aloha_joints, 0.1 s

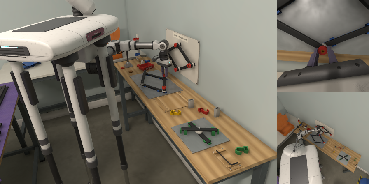R joints -16 91 89 102 89 90 124, 654 -298 49, 0 -1 -100, 50 86 -1, 28. Torso joints 562. Base. Camera -803 -767 723, 80 38 -47, 39 -92 -9
[-0.271, 1.580, 1.553, 1.777, 1.552, 1.572, 2.165, 0.26, 0.562, 0.000, 0.000, 0.000]

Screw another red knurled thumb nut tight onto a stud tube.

[-0.269, 1.581, 1.553, 1.778, 1.553, 1.572, 2.162, 0.39, 0.562, 0.000, 0.000, 0.000]
